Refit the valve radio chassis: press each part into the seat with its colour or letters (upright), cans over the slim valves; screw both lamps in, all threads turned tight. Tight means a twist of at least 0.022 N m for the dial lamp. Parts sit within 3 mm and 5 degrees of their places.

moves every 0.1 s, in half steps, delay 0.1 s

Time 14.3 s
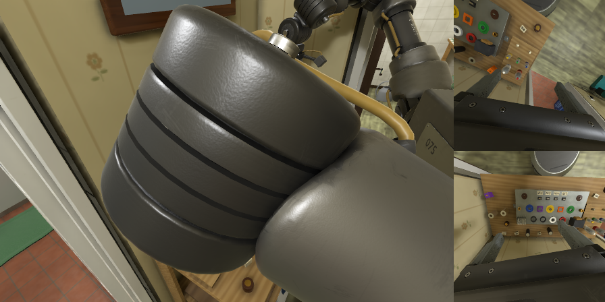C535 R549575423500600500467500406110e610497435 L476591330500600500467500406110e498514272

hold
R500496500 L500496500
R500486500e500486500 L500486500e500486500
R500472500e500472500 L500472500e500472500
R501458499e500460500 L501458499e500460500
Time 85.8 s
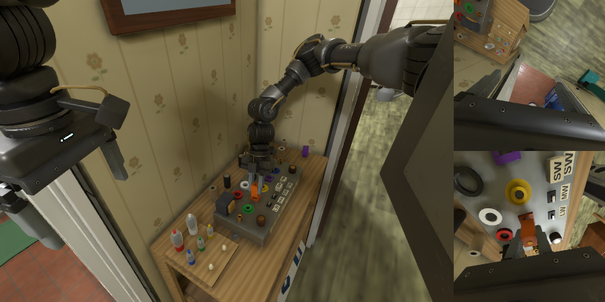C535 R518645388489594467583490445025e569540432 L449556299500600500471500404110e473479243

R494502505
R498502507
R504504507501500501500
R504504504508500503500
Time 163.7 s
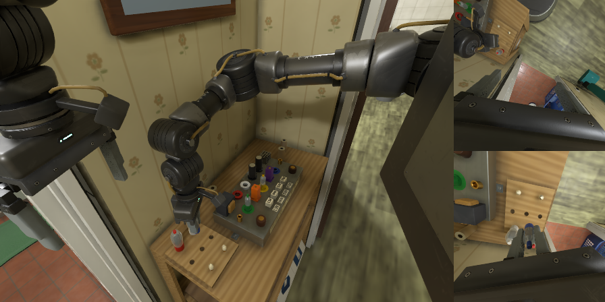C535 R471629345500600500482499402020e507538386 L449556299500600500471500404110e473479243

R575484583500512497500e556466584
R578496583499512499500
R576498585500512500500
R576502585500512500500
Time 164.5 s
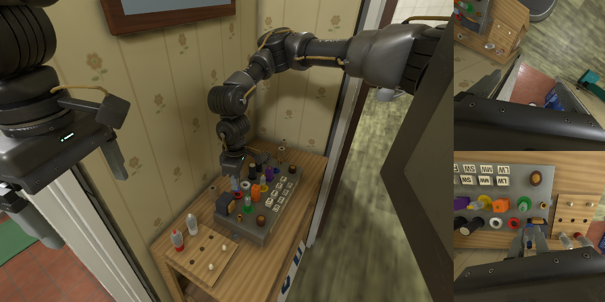C535 R501626377500600500467500406020e536532419 L449556300500600500471500404110e473479242

R575498583500512500500
R575500583500512500500
R575500583500512500500
R574500582501510499500
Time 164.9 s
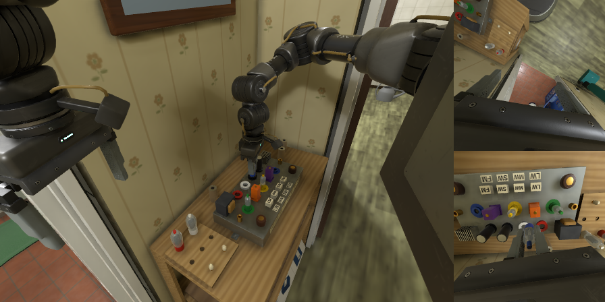C535 R518626397500600499458499409020e558531430 L449556299500600500471500404110e473479242

R575502581501510499500
R575510581500512500500
R572520580500512500500
R564538571500510500500
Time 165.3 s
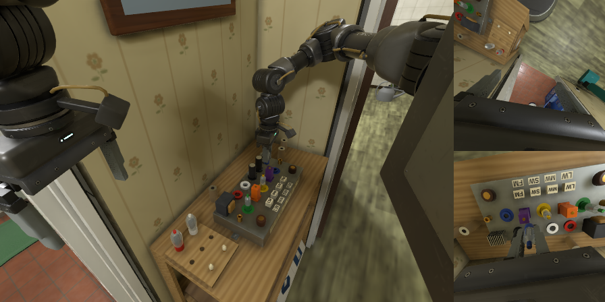C535 R532627412500600500452500412020e581530435 L449556299500600500471500404110e473479242

R553552560501510499500
R535560539501510499500
R517558519500508500500
R507544507
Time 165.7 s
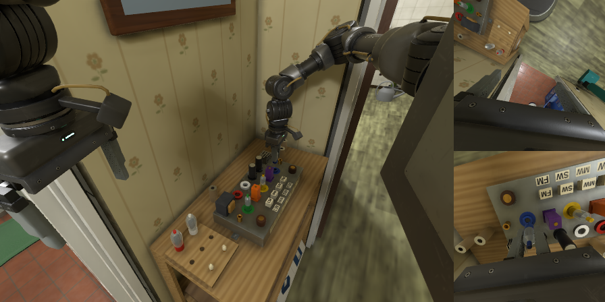C535 R543638425501600500445500417020e592533435 L449555300500600500471500404110e473479242

R501528501
hold
hold
hold
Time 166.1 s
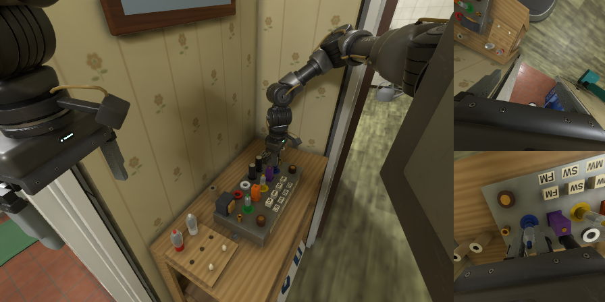C535 R544644426500600499444500417020e590535435 L449556299500600500471500404110e473479242

R500500500
hold
R500506500
R499510499501502501500
R499512499
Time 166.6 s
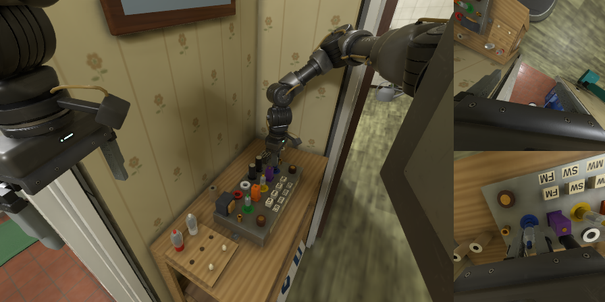C535 R544644426500600499444500417020e590535435 L449556299500600500471500404110e473479243

R500510500
R500510500
R501516499
R500528500
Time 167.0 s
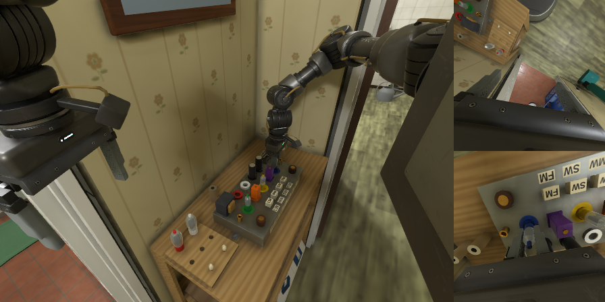C535 R543646425499600500443500418020e590536435 L449555299500600500471500404110e473479243

R500538500e480510499
R500530500
hold
hold
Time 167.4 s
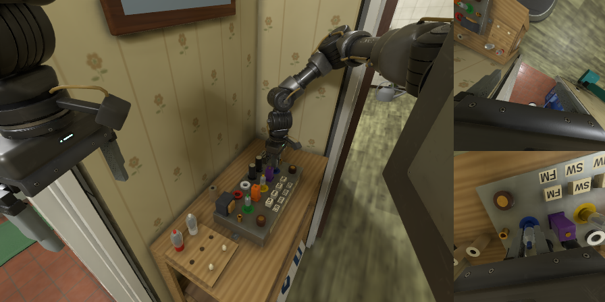C535 R544647425499600501443500418020e588536435 L449555298500600500471500404110e473479243

R500530500
R500526500
R500514500
R500500500
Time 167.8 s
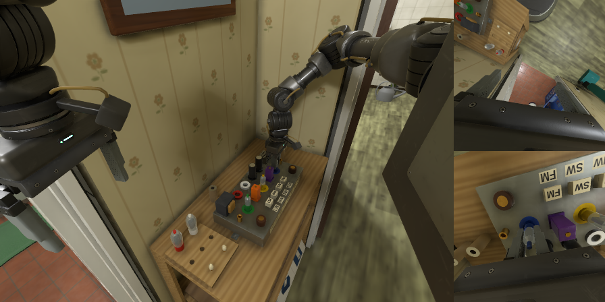C535 R544647425499600501443500418020e588536435 L449555299500600500471500404110e473479243

R500498500
hold
hold
R499496499
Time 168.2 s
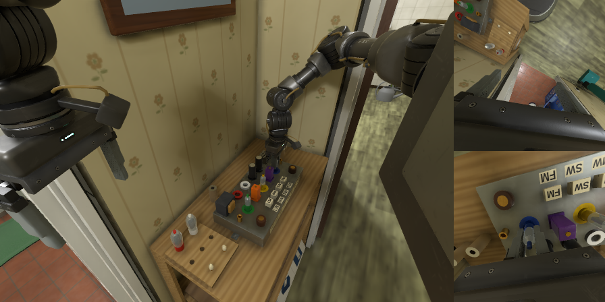C535 R544647426500600500443500418020e589536435 L449556300500600500471500404110e473479243

hold
R499498499500498500510
R499498499500500500508
R499498499500500500500
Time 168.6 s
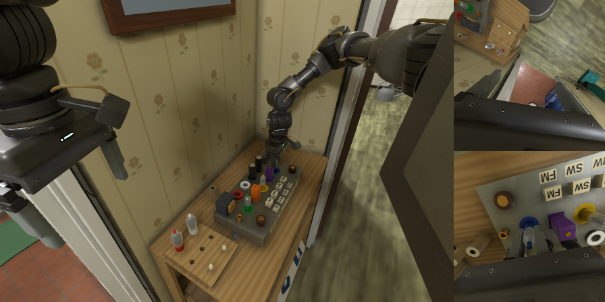C535 R544647426500600500443500418020e589536435 L449555300500600500471500404110e473479242

hold
hold
hold
hold
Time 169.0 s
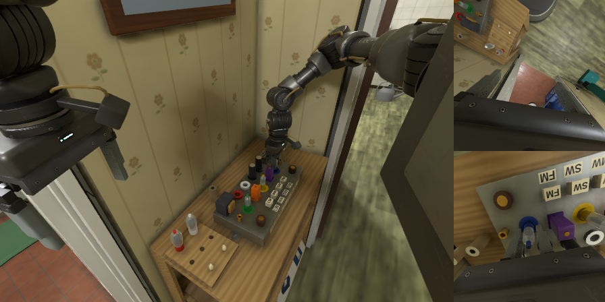C535 R543647425500600500444500417028e588536435 L449555299500600500471500404110e473479243

hold
hold
R501476499
R501452501
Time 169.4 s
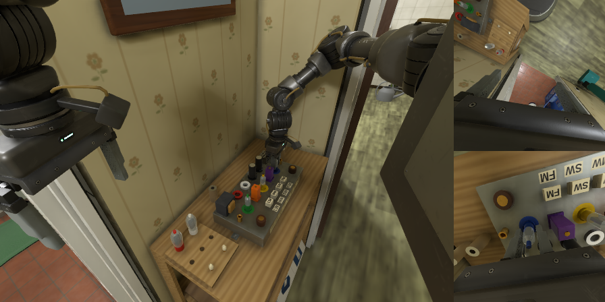C535 R544647425500600500444500417028e588536435 L449555299500600500471500404110e473479243

R500430503501504501500
R505424509501508501517
R514440530503516503500
R524466557504526504500
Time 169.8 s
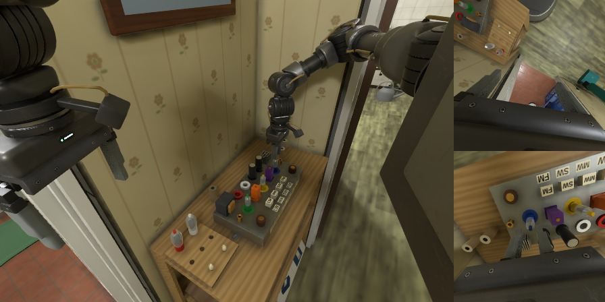C535 R544632427498600501440500420029e595532435 L449555299500600500471500404110e473479243

R531494580505532506500
R536510594508536509500
R540522598510538508500
R540526596511538506500
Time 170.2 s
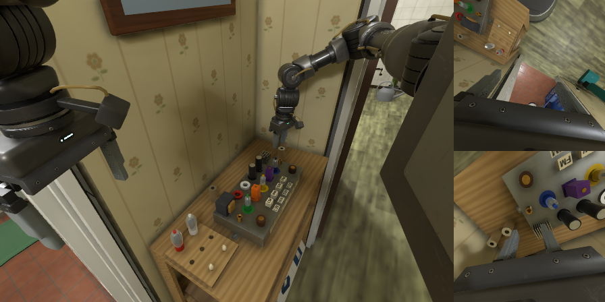C535 R551632444494600506423500436045e605530434 L449556300500600500471500404110e473479242

R539528594511538506500
R539530594511538506500
R539530591511536503500
R536530586511534503500
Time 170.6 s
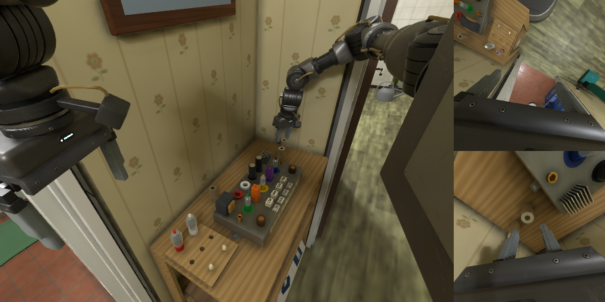C535 R559638464493599515409500459045e608531433 L449555299500600500471500404110e473479242

R529528571511530503500
R523526555508524503500
R515520535506516500500
R509516519503510500500
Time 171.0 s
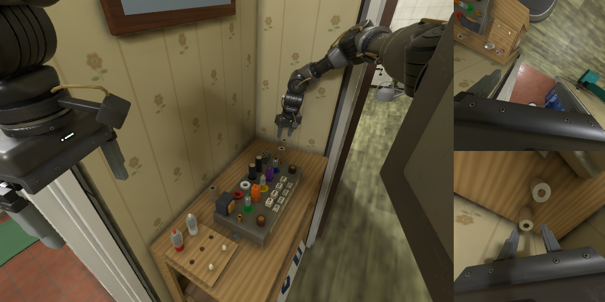C535 R565643478495597522402500478045e605533434 L449555300500600500471500404110e473479242

R504508507503504500500
hold
hold
R500522497e483504502
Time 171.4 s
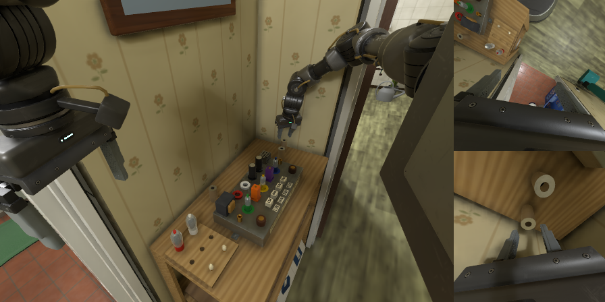C535 R565645480496597524402500481045e603534434 L449556299500600500471500404110e473479242

R500542497e470514503
R499552499
R500550500
R501538499
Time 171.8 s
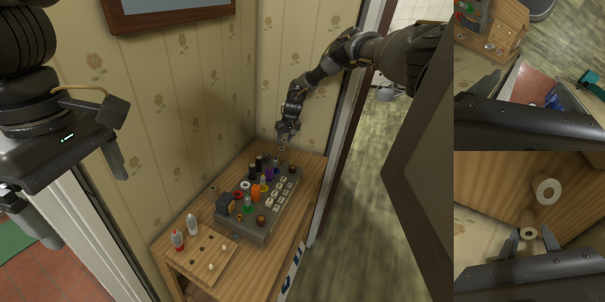C535 R565653479496597524402500481045e598537434 L449556299500600500471500404110e473479242

R501522499
R501510499
R500504500
R499502499
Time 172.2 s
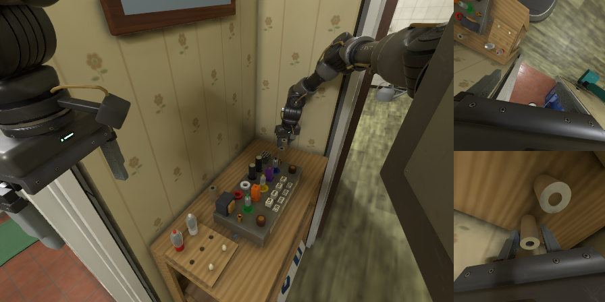C535 R566658479496597524402500481045e595541434 L449555299500600500471500404110e473479242

hold
R500500500500500500460
R500500500500500500460
R501500499500500500460
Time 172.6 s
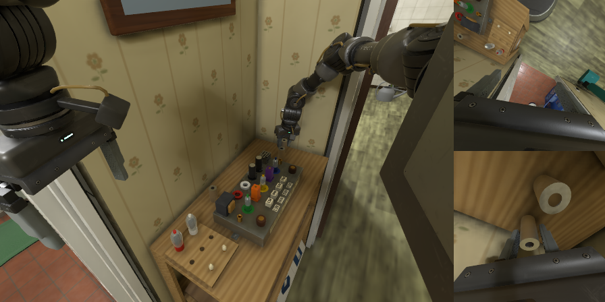C535 R565658479496597524402500481033e594541434 L449556300500600500471500404110e473479243

hold
hold
hold
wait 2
R500482500
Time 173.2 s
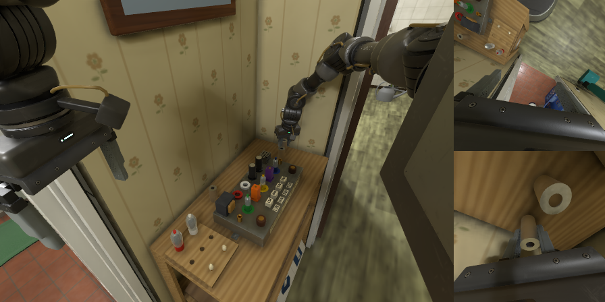C535 R566658479496597524402500481031e594541434 L449556299500600500471500404110e473479243

R497462497
R494436487
R487418474
R476416455
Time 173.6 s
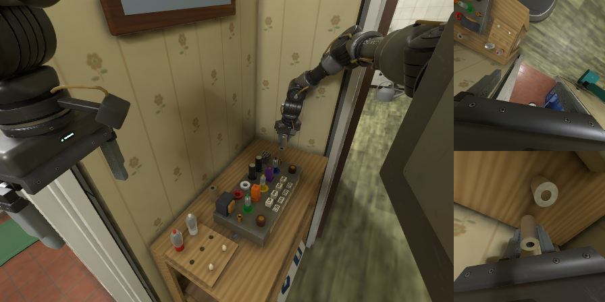C535 R564649478495597524402500481031e599537434 L449556300500600500471500404110e473479243

R464424439500498500500
R456438427500490500500
R452452420500480500500
R449464414499474499500
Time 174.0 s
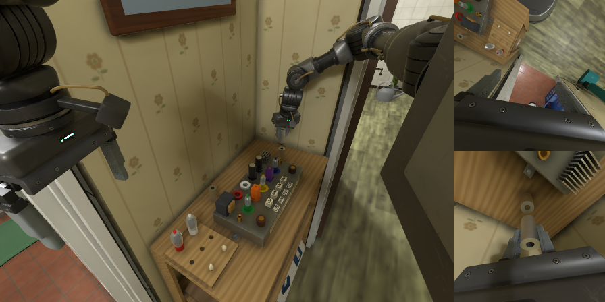C535 R557634465494597524403500476031e608531433 L449555299500600500471500404110e473479243

R451468412499472499500
R452468411499472501500
R457464413499472501500
R465458413500472500500
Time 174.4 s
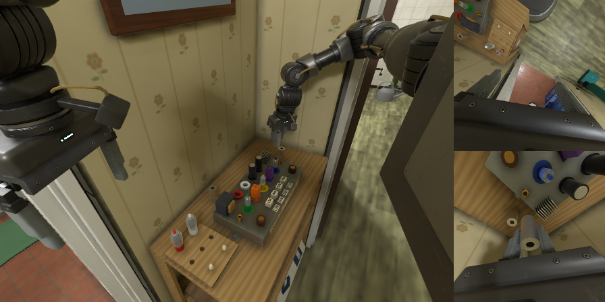C535 R547627446489597522410500457031e608530434 L449556299500600500471500404110e473479243

R475454418500474500500
R488464427499478499500
R499484442499482499500
R502512460500484500500
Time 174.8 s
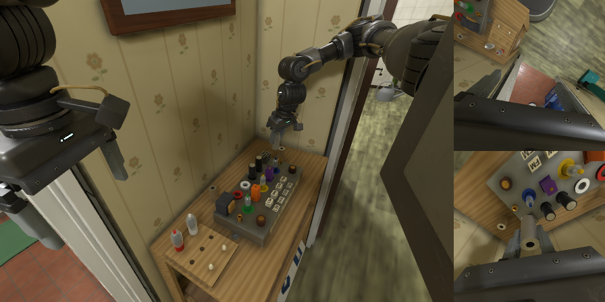C535 R543619432486597520418500443031e606529434 L449556299500600500471500404110e473479243

R503536479500486500500
R500538492497490500500
R499528499499494501500
R500514500
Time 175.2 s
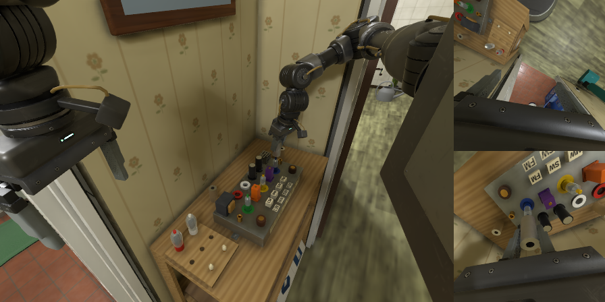C535 R543624426484597518424500435031e605530434 L449556299500600500471500404110e473479243

hold
hold
hold
R499514499
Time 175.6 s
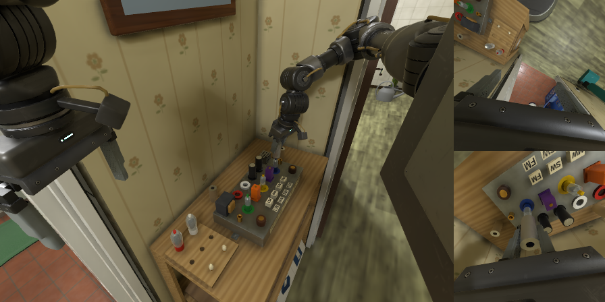C535 R543626426484597518424499435031e605530434 L449555299500600500471500404110e473479243

R499530499
R500546500
R500554500
R500554500500500500500
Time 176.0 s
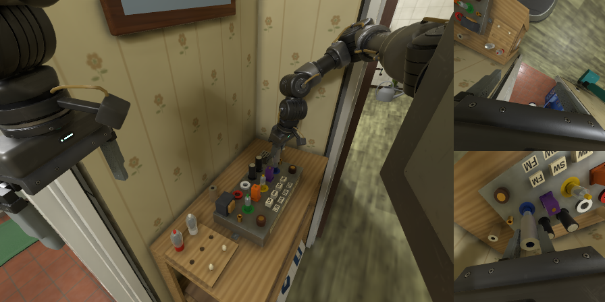C535 R543633426484597518424500435031e603532434 L449556299500600500471500404110e473479242

R501546499e476508503
R500532500e482506500
R497518500
R501512499
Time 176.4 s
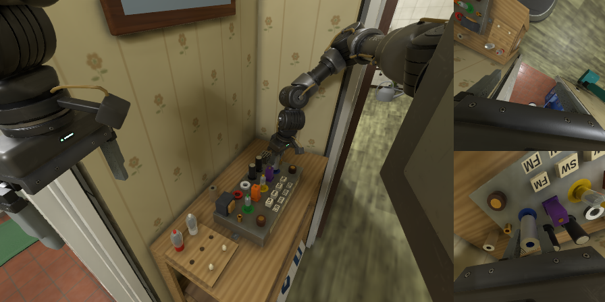C535 R543642426484597518424500435031e598534435 L449555299500600500471500404110e473479242

R501508499
R501506499
R500506500
R500506500
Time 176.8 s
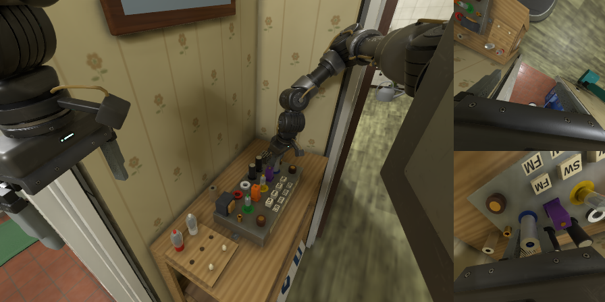C535 R543644426484597518424500435031e598535435 L449556299500600500471500404110e473479242

R500506500
R500508500
R500510500
hold
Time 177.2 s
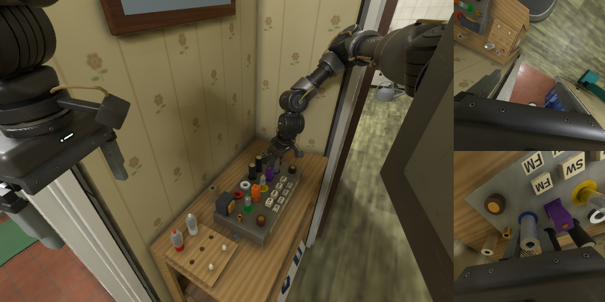C535 R543645426484597518424500435031e597536435 L449556299500600500471500404110e473479242

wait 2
R501508499
R501516499
R501524499
R500530500
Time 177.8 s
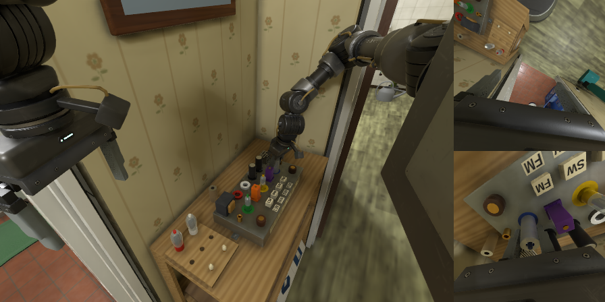C535 R543646426484597519424500435031e597536435 L449555299500600500471500404110e473479243

R501532499
hold
hold
hold
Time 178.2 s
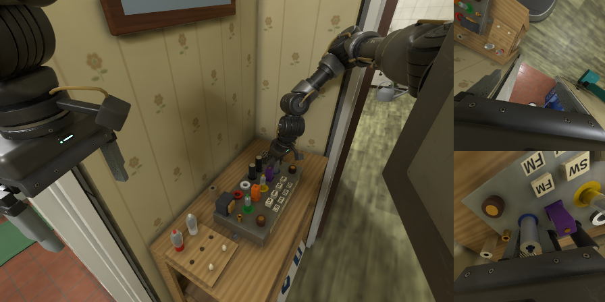C535 R543648426483597519424500435032e596537435 L449556299500600500471500404110e473479242

R500508500
R500498500
R500496500
hold
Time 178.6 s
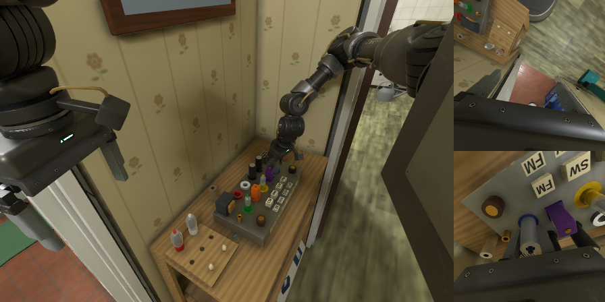C535 R543648426484597519424500435031e596537435 L449556299500600500471500404110e473479242

hold
hold
hold
R500500500
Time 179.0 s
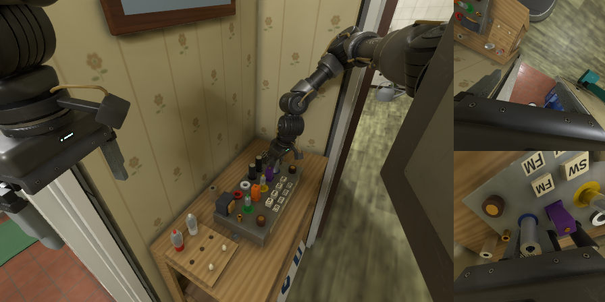C535 R543647426484597518424500435031e596537435 L449555299500600500471500404110e473479242

R500502500
R500506500
R500506497
R500504497
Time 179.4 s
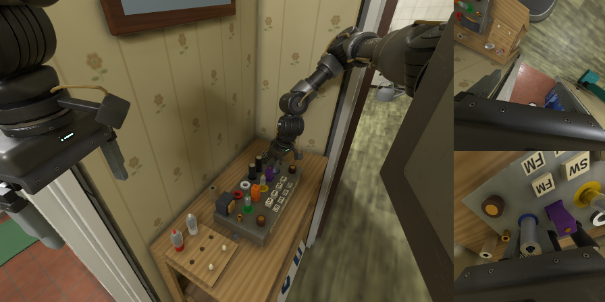C535 R543647426484597518424500435031e596537435 L449556300500600500471500404110e473479242

hold
hold
R500480500
R500454500
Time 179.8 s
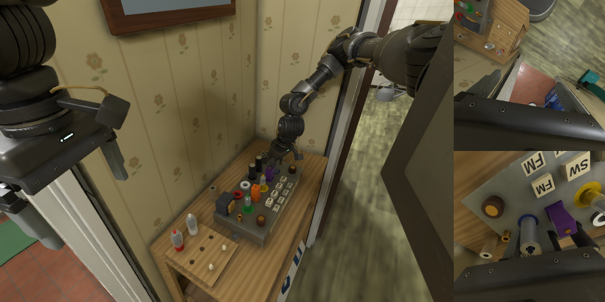C535 R543648426484597519424500435031e596537435 L449555299500600500471500404110e473479242

R500424500
R499408496500498500500
R491418487501492499500
R482442474501484499500
